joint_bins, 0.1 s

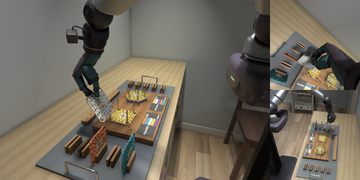R joints -57 57 -56 90 57 46 -16, 555 199 189, -35 -1 -93, 93 0 -35, 0, tips 15 39 124, 24 54 126, 6 55 125, -10 42 56, -22 41 51. Torso joints 806. Base. Camera 277 588 421, 30 -85 -43, -94 -34 0

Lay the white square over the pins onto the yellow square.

139 133 132 117 123 144 129 0 128 128 128 128 128 128 128 128 128 128 128 128 128 128 128 128 128 128 128
